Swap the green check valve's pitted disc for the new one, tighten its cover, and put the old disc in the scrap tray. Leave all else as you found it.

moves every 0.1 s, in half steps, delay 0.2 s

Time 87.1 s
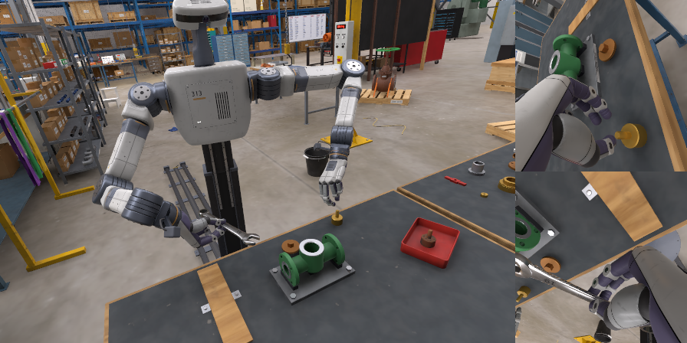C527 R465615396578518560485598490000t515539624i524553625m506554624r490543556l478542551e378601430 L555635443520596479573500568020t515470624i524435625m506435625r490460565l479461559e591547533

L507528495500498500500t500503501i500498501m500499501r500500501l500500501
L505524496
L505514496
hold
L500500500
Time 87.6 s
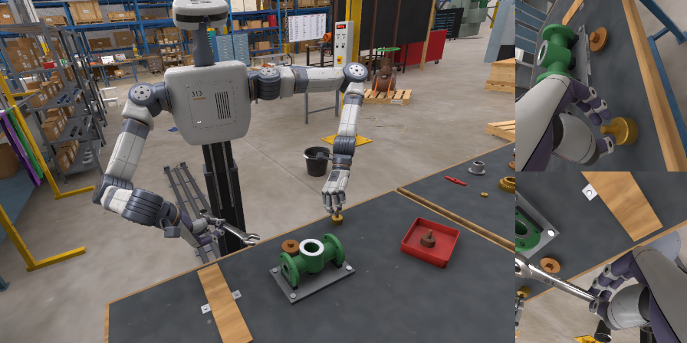C527 R465615396578518560485598490000t515539624i524553625m506554624r490543556l478542551e378601430 L558644441520596479573500569021t515471624i524435626m506435625r490460566l479461560e592550528

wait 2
Lt500494500i500506500m500505500
hold
Lt500494500i500507500m500506500
Lt500495500i500506500m500506500
Lt500495500i500506500m500506500
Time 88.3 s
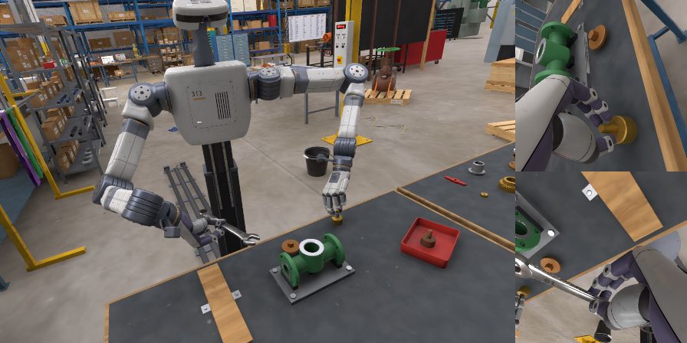C527 R466615395578518560485598490000t515539624i524553625m506554624r490543556l478542551e378601430 L558644441520596479573500569012t515467625i524440626m506439626r490460566l479461560e592550528

Lt500500499i500507500m500506500
Lt500497499i499503499m500501499
Lt500491498i499504498m500503498r500500499l500500499
Lt501485496i499504497m500504497r500500497l501500497
Lt502484495i498506497m500506497
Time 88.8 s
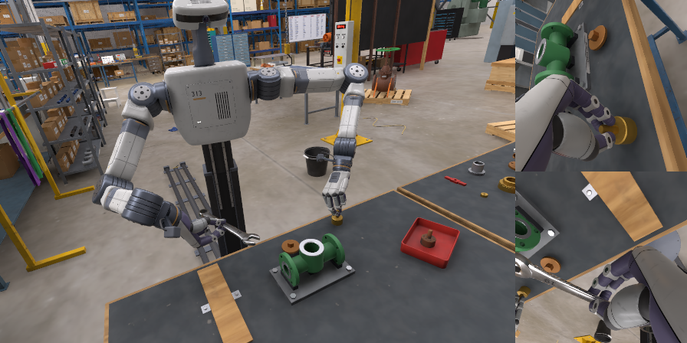C527 R465615395578518560485598490000t515539624i524553625m506554624r490543556l478542551e378601430 L558644441520596479573500569005t515466625i524446626m506445626r490460566l479461560e592550528

Lr500500497l501499497
L498498499r500500497l501500497
L498494499t501487496i499507498l500500498
L500486500r500500497l500500498
L500478500
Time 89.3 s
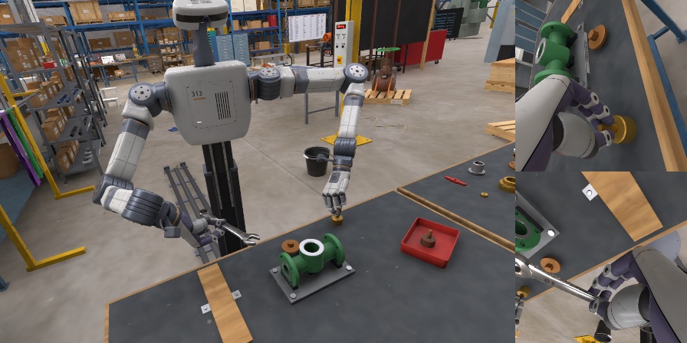C527 R466615395578518560485598490000t515539624i524553625m506554624r490543556l478542551e378601430 L558644441520596479573500569003t515463625i524445625m507444626r491460561l479461555e592550528

L500470500t501487495m499507496r499500497l500499498
L497458496
L494446490500502500500
L482442471502504497500r500499499l500499499
L471448445506506494500
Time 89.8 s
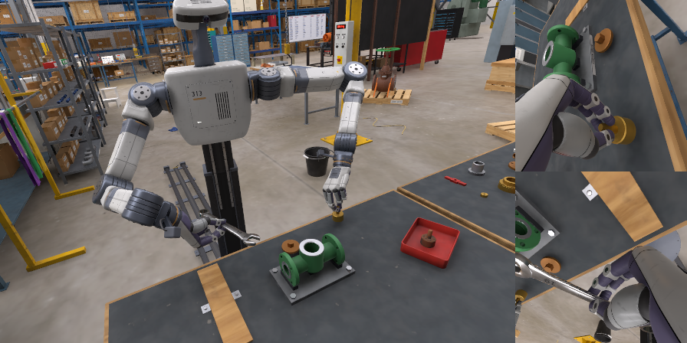C527 R466615395578518560485598490000t515539624i524553625m506554624r490543556l478542551e378601430 L558638440520596479572500569002t515463624i525446626m506444625r490460558l479460553e592548530

L459448422508512493500
L455442404513518493500m500506497r500499499l500499499
L454434401515522497500
L454428401518528501500e491498373
L451434406516530504500t502488496r500498499
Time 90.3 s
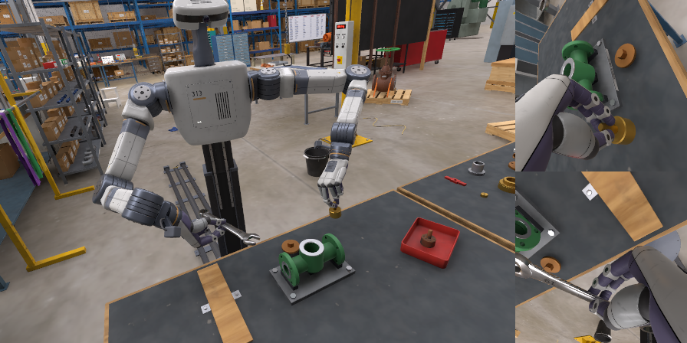C527 R466615395578518560485598490000t515539624i524553625m506554624r490543556l478542551e378601430 L549623423523596483579492561002t515463624i525446626m506444625r490459557l478458551e593551512

L448448409509530505500
L446474417499526506500
L446494424490520506500
L451510436485516506500
L455514445483512506500
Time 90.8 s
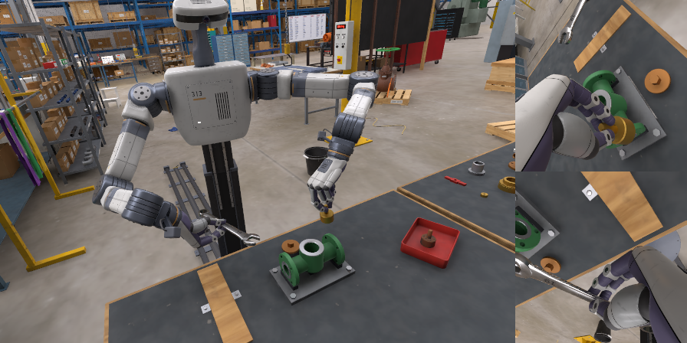C527 R465615395578518560485598490000t515539624i524553625m506554624r490543556l478542551e378601430 L536612401516598486591491539002t516463624i525446626m506444625r490457556l478458551e587552485

L462514453485510506500
L467510461486508504500e482512467
L476506473491506504500e488506480
L489502487
hold
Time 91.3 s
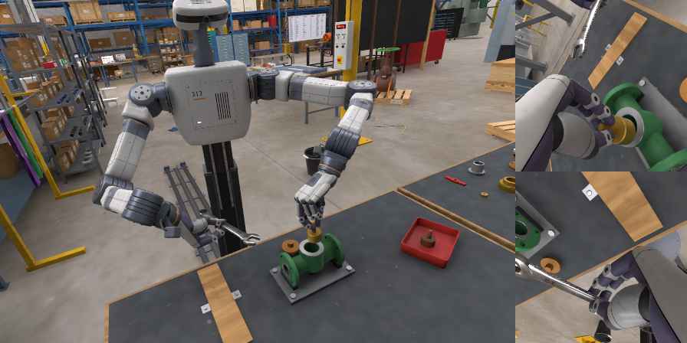C527 R466615395578518560485598490000t515539624i524553625m506554624r490543556l478542551e378601430 L526615388509596474595499531002t516463624i525446626m506444625r490457556l478458551e582556476

L499498502498500499500
L499498502
hold
L500498500502500501500
L503506499504500505500
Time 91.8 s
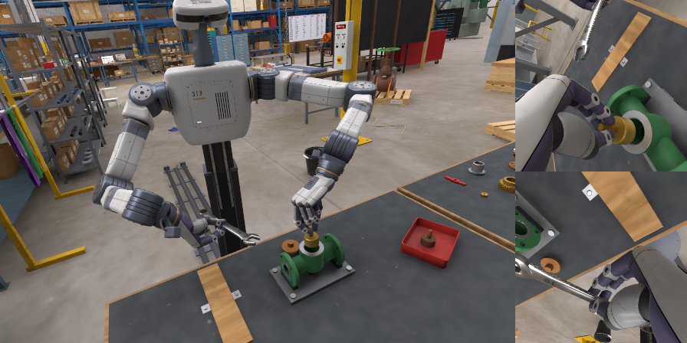C527 R466615395578518560485598490000t515539624i524553625m506554624r490543556l478542551e378601430 L525615387509596472595500530002t516463624i525446626m506444625r490457556l478458551e582556476

L504516500509500509500
L504526500509500509500
L503530499506500506500
L502532501
L499530502502500501500i497507497
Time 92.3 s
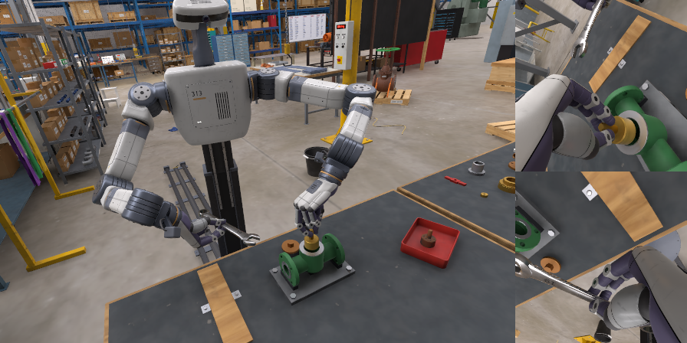C527 R466615395578518560485598490000t515539624i524553625m506554624r490543556l478542551e378601430 L526619387504597477595504530002t516463624i525446626m506444625r490457556l478458551e581560475

L499526502
L500522500
L500518500
L500514500
L499508502
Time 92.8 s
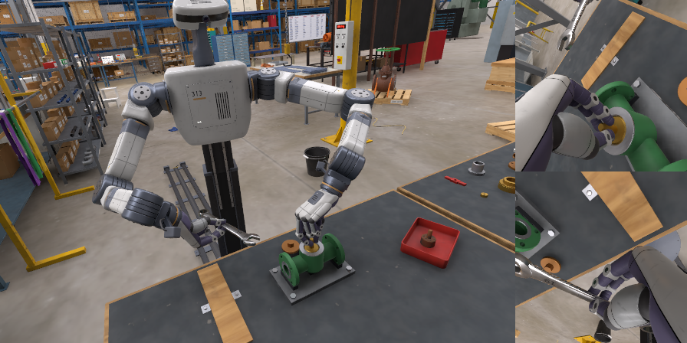C527 R466615395578518560485598490000t515539624i524553625m506554624r490543556l478542551e378601430 L526626387503598478595504530003t516463624i524445626m506445625r490457556l478458551e580563474

hold
hold
hold
Lt500494498i499504499m500503499
Rt509544472i493476487 Lt500501500i500501500m500501500
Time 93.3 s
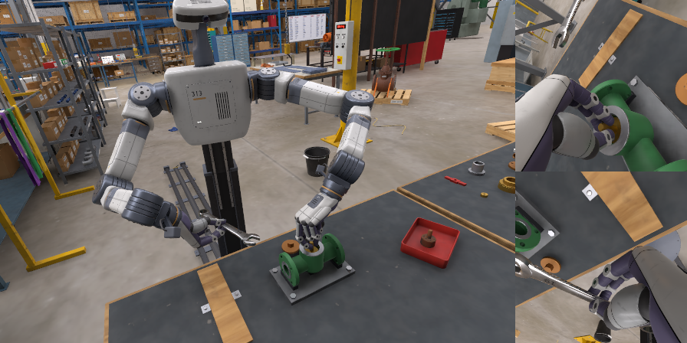C527 R466615395578518560485598490000t515539624i524553625m506554624r490543556l478542551e378601430 L526628387503598478595504530003t516463624i524445626m506445625r490457556l478458551e579564474

L500496500t500502500i500498500m500498500
Lt500504500i500496500m500496500
L500490500t500509500i501486500m500489500r500501502l500501501
L502486501t500511500i500486499m500488500r500504504l501503503
L502478501t500507500i500492499m500492500r500501505l500501504e504484500
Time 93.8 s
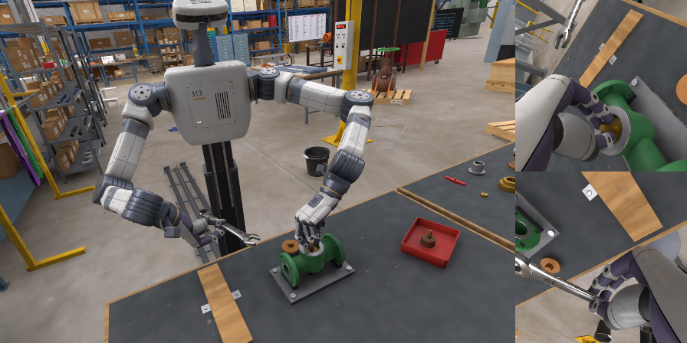C527 R465615395578518560485598490000t515539624i524553625m506554624r490543556l478542551e378601430 L526627387503598478595504530014t516468624i524439626m506439625r490457556l478458551e580563474

L499472502500498500500m500498500r500501503l500501503
L494474506501490503500i500501500r500499504l500499504
L493480512501480503500t499500500r500500504
L494482515503472504500
L493480517503468504500r500500502l500500501
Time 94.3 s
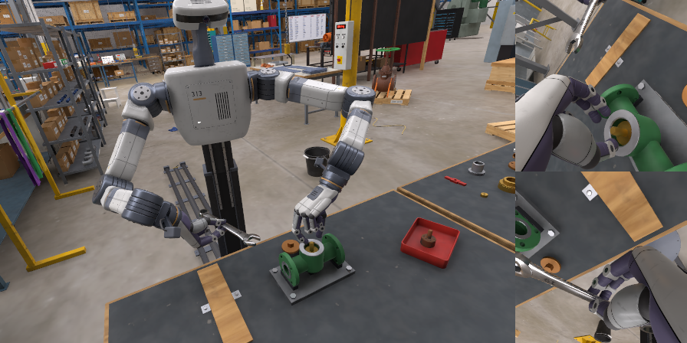C527 R465615395578518560485598490000t515539624i524553625m506554624r490543556l478542551e378601430 L525622387503598479594505534029t516475624i524431625m506432625r490459562l478460557e581560475

L490480517504466505500
L490480517503466504500r500501502l501502502
L491482516503470504500r500501501
L492486514503474504500l501501501e508482511
L495492509
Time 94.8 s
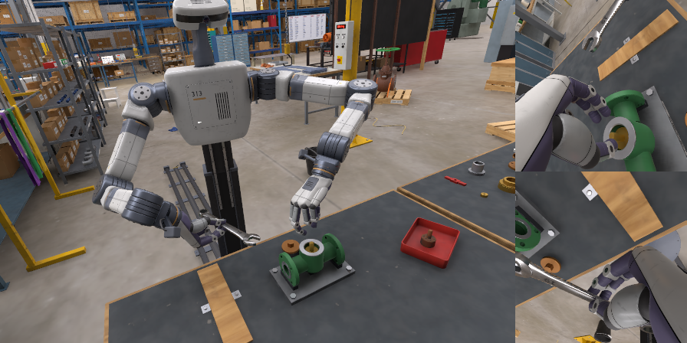C527 R465615395578518560485598490000t515539624i524553625m506554624r490543556l478542551e378601430 L524617392506598482581506559028t515475624i524432625m506432625r490460566l478461559e584556480

L498496503
L500500500500498500500
hold
L500500500
hold
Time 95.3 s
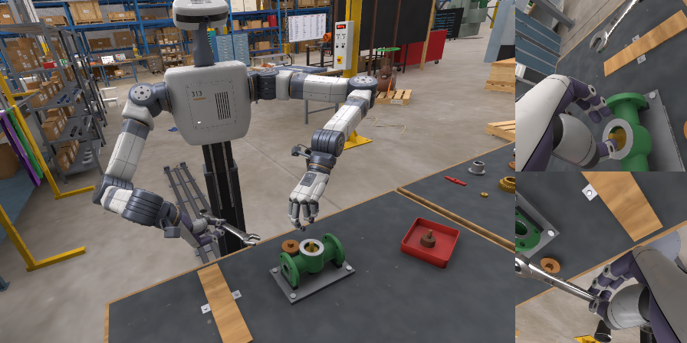C527 R465615395578518560485598490000t515539624i524553625m506554624r490543556l478542551e378601430 L523616393506598483575507566028t515475624i524432625m506432625r490460566l479461560e585553481

Lt500501500i499498501
Lt500508501i498489502m499508494
Lt500522502i496476502m499519478
Lt500531499i495469498m500523461
Lt500527497i494476496m500514461
Li497487497m501505478
Li497496498m501500489
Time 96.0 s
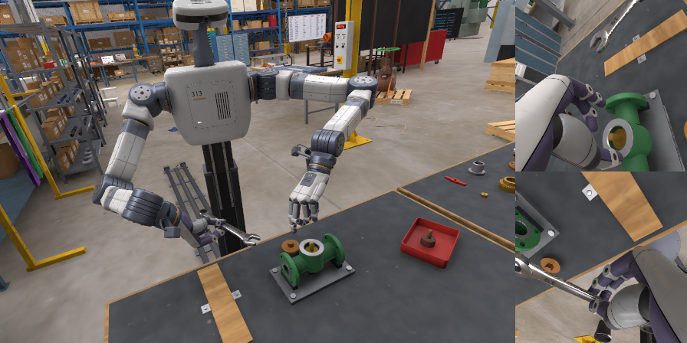C527 R465615395578518560485598490000t515539624i524553625m506554624r490543556l478542551e378601430 L523616393506598483575507566057t515501625i519402626m505455592r490460566l479461560e585553481

hold
hold
Lm500500499
hold
hold
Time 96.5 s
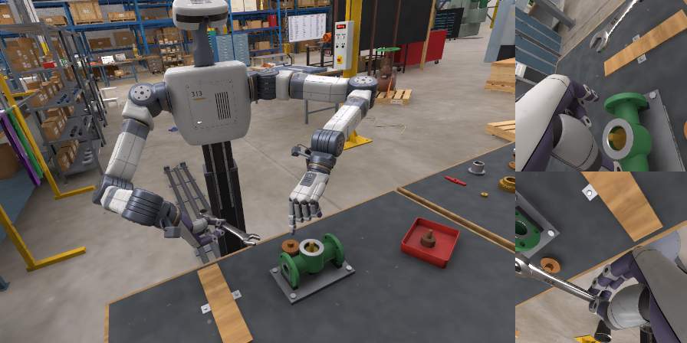C527 R465615395578518560485598490000t515539624i524553625m506554624r490543556l478542551e378601430 L523616393506598483575507566069t515512623i515399625m506456575r490460566l479461560e585553481

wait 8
Lt501498501i500501500
Lt501484501i500511500
L500498500t500485501
L500496500t500489500i500507499
L498496503502498501500t500490499i500509499
L486494522503488504500t500489500i500512500
L473492544502476508500t500488500i500512500
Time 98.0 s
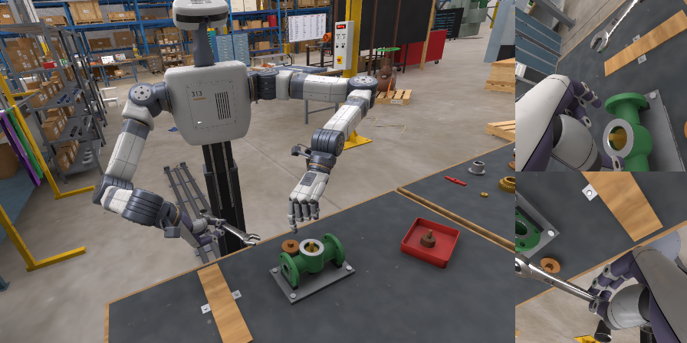C527 R465615395578518560485598490000t515539624i524553625m506554624r490543556l478542551e378601430 L523615393506598483575507566047t515496625i515411625m506456575r490460566l479461560e585553481

L462492564506464510500t500489500i500512500
Ri493475486m499480488 L457494572509456512500t500491500i500510500
L457496568513448514500t500492500i500505500
L462502559516442513500t500498500i500503500
Ri493474485m500482489 L473510544516438512500t500497500
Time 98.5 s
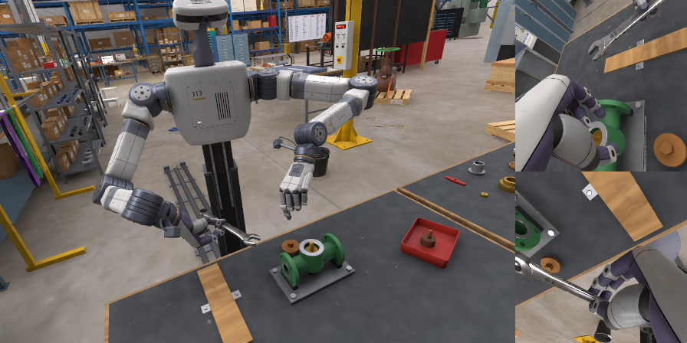C527 R465614396578518560485598490000t515539624i524553625m505554624r490543556l478542551e378601430 L515614406502599489554508584021t515479624i515430625m506457575r490460566l479461560e587554486

L482520531517438507500t500497499i500505499m500500499
L495530518513442505500t500498500i500501500e481524469
L502540505509444500500t500496499i500504499e479524463
L507546495505448498500t500500501i500499500m500500501e477534467
L511548488502454497500t500501500e475540470
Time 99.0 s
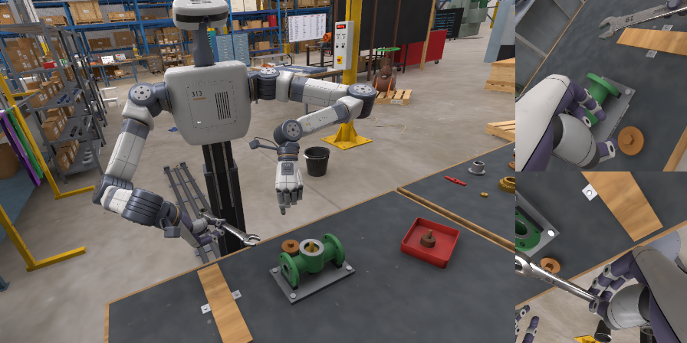C527 R465614395578518560485598490000t515539624i524553625m505554624r490543556l478542551e378601430 L510619415497600502501498600014t515474624i515433625m506457574r490460566l479461560e584562482

L512546486497460496500e477536476
L511542488497464496500
L510534490497470496500
L508528491497476496500
L505518496499486497500
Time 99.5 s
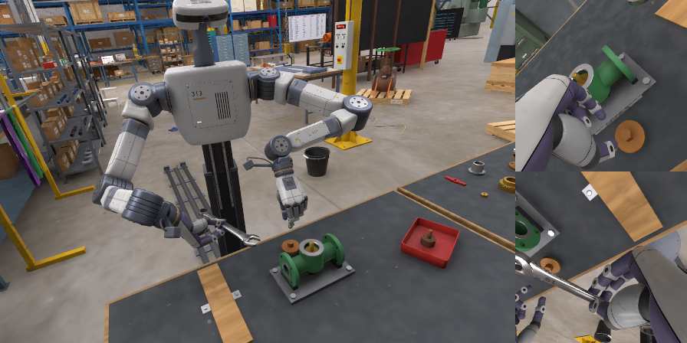C527 R466615396578518560485598490000t515539624i524553625m505554624r490543556l478542551e378601430 L513630412499600501467499594015t515475624i516432625m506457575r490460566l479461560e578570476

hold
L500500500
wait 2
L500520500
L500542500
L500554500500502500500
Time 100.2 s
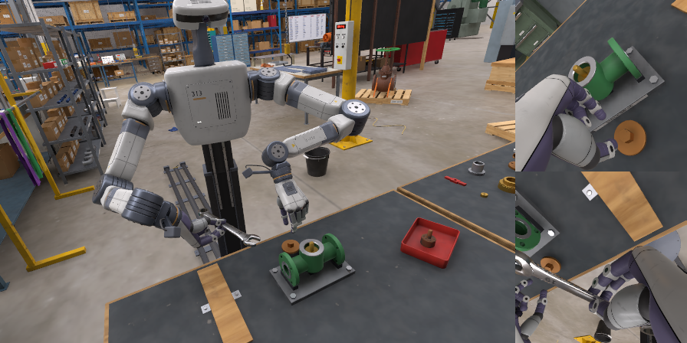C527 R465615396578518560485598490000t515539624i524553625m505554624r490543556l478542551e378601430 L514632412500600500461500592015t515475624i516432625m506457575r490460566l479461560e577572474

L500550500e495518504
L500542500e495514502
Rt507544472 L500536500e495514502
L500532500e496512503
L502526501e496510503
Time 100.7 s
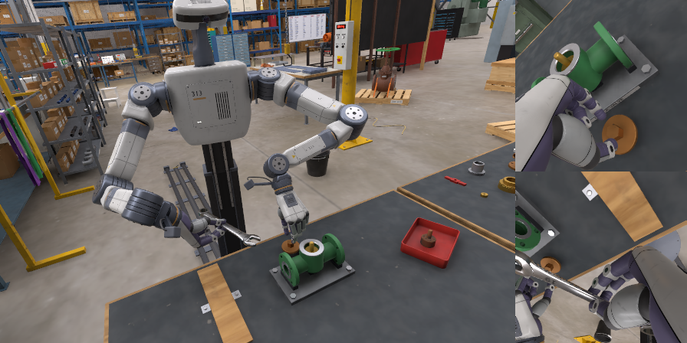C527 R466615395578518560485598490000t515539624i524553625m505554624r490543556l478542551e378601430 L514644411500600500462500592015t515475624i516432625m506457575r490460566l479461560e575577475

L502514501e499504502
L499506502
hold
hold
hold
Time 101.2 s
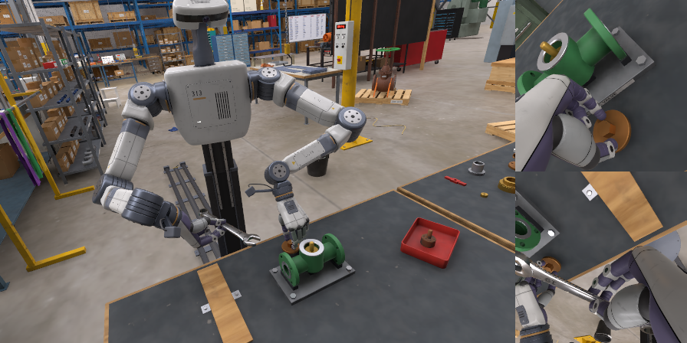C527 R465615395578518560485598490000t514539624i524553625m505554624r490543556l478542551e378601430 L514649412500600500462500592015t515475624i516432625m506457575r490460566l479461560e574579475

Lt500496500i500503500
hold
Lt500496500i500503500
Lt500497500i500503500
Lt500497500i500503500
Lt500497500i500503500
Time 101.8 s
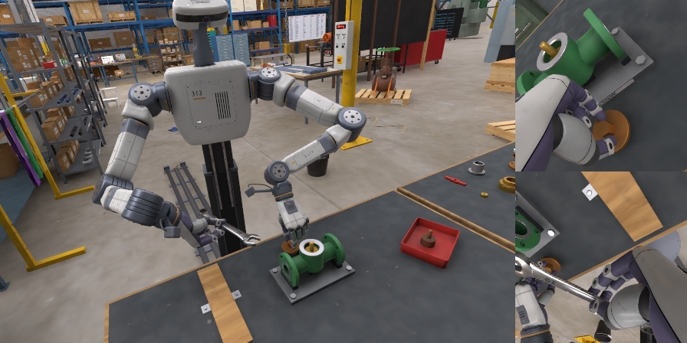C527 R465615395578518560485598490000t514539624i524553625m505554624r490543556l478542551e378601430 L514649412500600500462500592009t515470624i516436625m506457575r490460566l479461560e574579475

Lt500497500i500504500
Li500503499
Lt500491497i501509497m500500497r500500498l500499498
Lt501484494i502515494r500500497l500500497
Lt502483494i503516494m500500497r500500497l501500497
L500496500i503516494m500500497r500500497l501500497
L500494500m500500497r500500497
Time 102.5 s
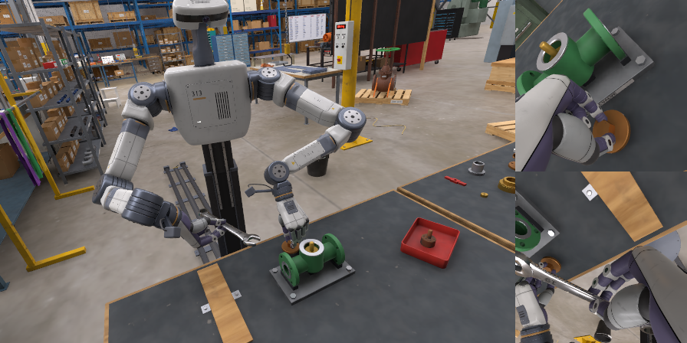C527 R465615395578518560485598490000t514539624i524553625m505554624r490543556l478542551e378601430 L514649412500600500462500592005t515467624i516439625m506456572r490460563l479461557e574579475

L500490500m500500497r500500497l500500498
L500486500m500500497r500500497l500500498
L500480500
L500476500m500500497r500499498l500499498
L500470500
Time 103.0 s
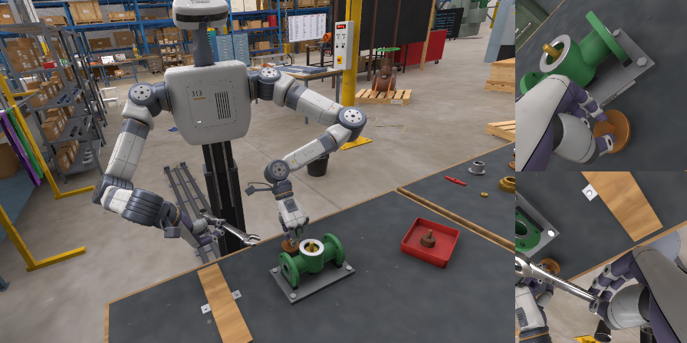C527 R466615395578518560485598490000t514539624i524553625m505554624r490543556l478542551e378601430 L514647412500600500462500592005t515467624i516439625m507456567r491460559l479461553e575578475

L500460500m500500497r499499498
L502446501501498503500
L506430506505492507500m500499498r499499499l500499499e516464500
L513414510512482516500e520454505
L525406505515472518500e523454508
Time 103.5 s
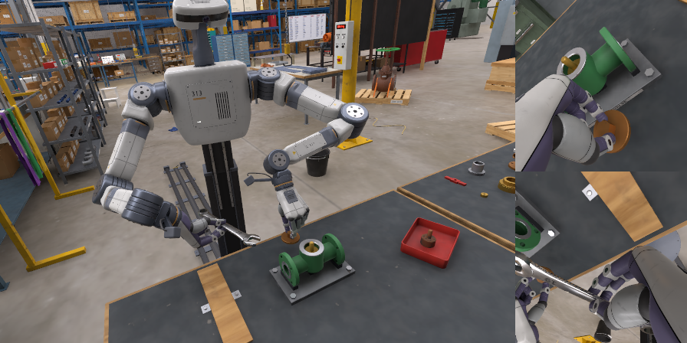C527 R466615395578518560485598490000t514539624i524553625m505554624r490543556l478542551e378601430 L514635412498600501460498592005t515467624i516439625m507456563r490459557l479459552e577573476

L540400490514466517500r500498499e519452506
L550408468509462509500e510456494
Ri493473484m500482490 L553422447503460502500e497466477
L543450432498462495500e480480459
L527474423495464488500e464492441
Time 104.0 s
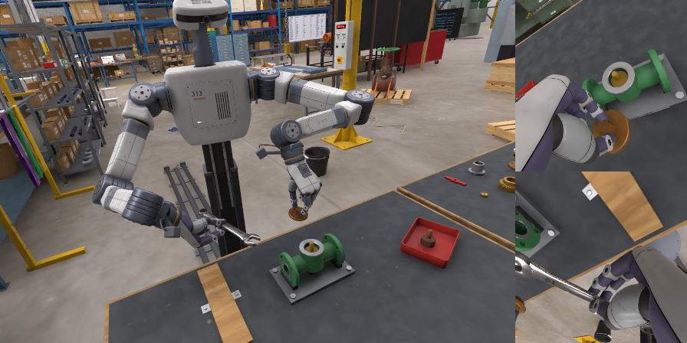C527 R466614396578518560485598490000t514539624i524553625m505554624r490543556l478542551e378601430 L523613407486599507436485576005t515467624i516439625m507455563r490457556l478459551e580562475

L511498426495468484500e455504436
L498514435495474484500e450510438
L490522444497478485500e451512445
L489522455496482486500e452508450
L492516470497488489500e466508467
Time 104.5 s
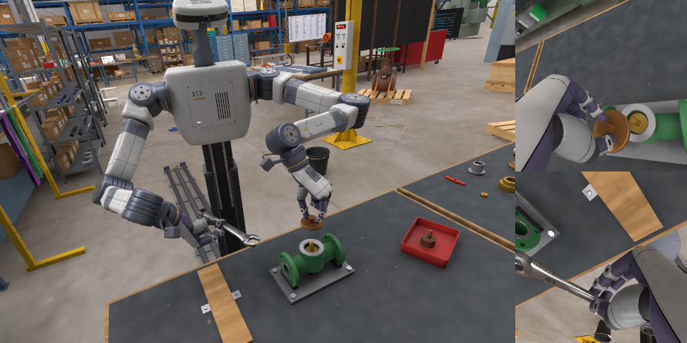C527 R466615395578518560485598490000t514540624i523553625m505554624r490543556l478542551e378601430 L527613390496600501418496557005t515467624i516439625m507455563r490457556l478459551e569563461

L496506486498494495500e484502484
L499500497498498499500
hold
hold
L497508501
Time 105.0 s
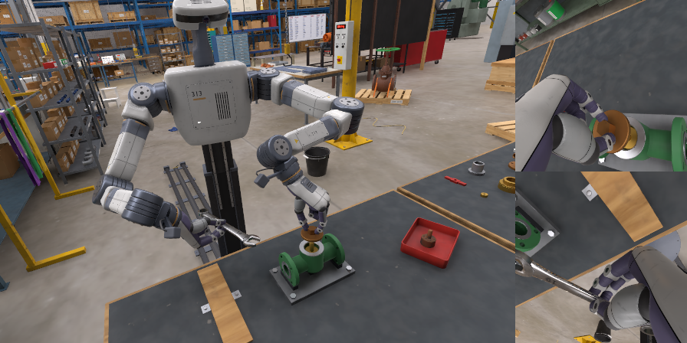C527 R466615395578518560485598490000t514540624i523553625m505554624r490543556l478542551e378601430 L526615386500600500415500552005t515467624i516439625m507455563r490457556l478459551e565564456

L497518501501500498500
L497524501
L499522502
L500520500
L500518500
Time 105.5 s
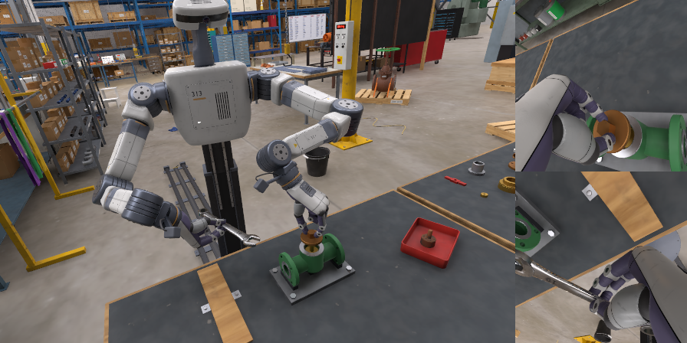C527 R466615395578518560485598490000t514540624i523553625m505554624r490543556l478542551e378601430 L525620386501600500415501552005t515467624i516439625m507455563r490457556l478459551e564566456

Rt507543473i493472483 L499516502
L499514502
L500510500
Ri493473484m500481489 L500508500
hold
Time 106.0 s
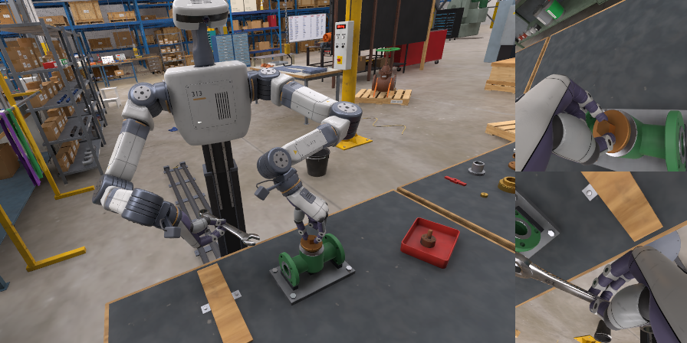C527 R466615395578518560485598490000t514539624i524553625m505554625r490543556l478542551e378601430 L525624386501600500415501552005t515467624i516439625m507455563r490457556l478459551e564568456

L499500502502506501500
L500500500503522499500
L500500500500542500500
L500500500500574500500e549478543
L499500502500602500500
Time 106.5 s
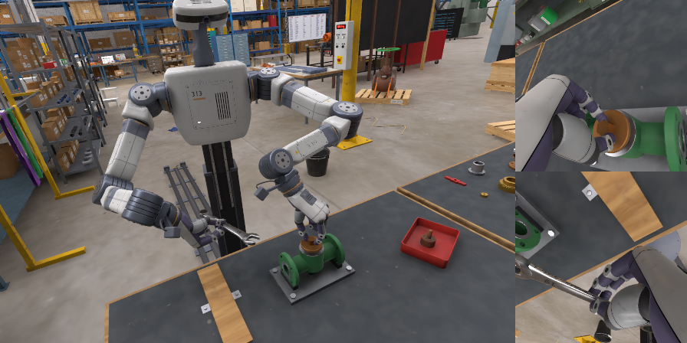C527 R465615395578518560485598490000t514539624i524553625m506554625r490543556l478542551e378601430 L525624386501600501423500564005t516467624i516439625m507455563r490457556l478459551e566568459

L499500502500618500500e564468570
L499500502499620502500
L499500502499606502500e537460544
L499500502499592502500
L497500501501582503500
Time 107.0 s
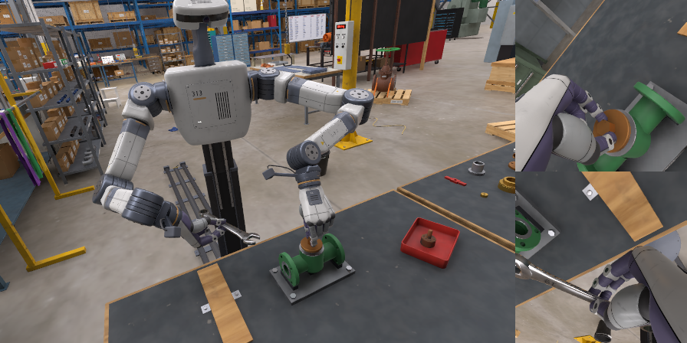C527 R466615395578518560485598490000t514539624i524553625m506554625r490543556l478542551e378601430 L526624386502600500505500600005t517467624i516438625m507455563r490457556l478459551e579560473

L499500502501576503500
L499500502499572502500
L499500502498570499500
L499500502500572500500e487510482
L499500502500578500500
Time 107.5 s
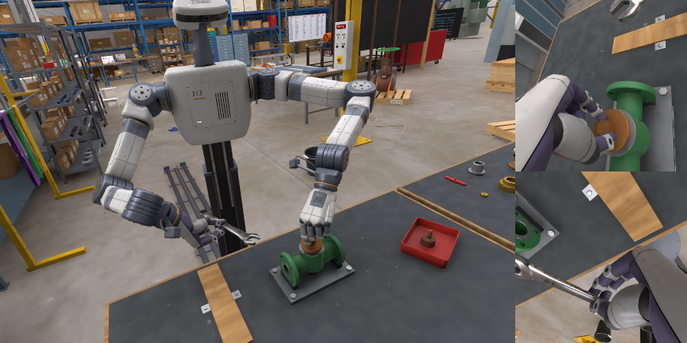C527 R466615395578518560485598490000t514539624i524553625m506554625r490543556l478542551e378601430 L526624386501600499564500577005t517467624i516438625m507455563r490457556l478459551e580556473

L500500500499582502500t499484495
L499500502500590500500e459522450
L499500502500604500500
L500500500500618500500
L500502500500624500500e402502404
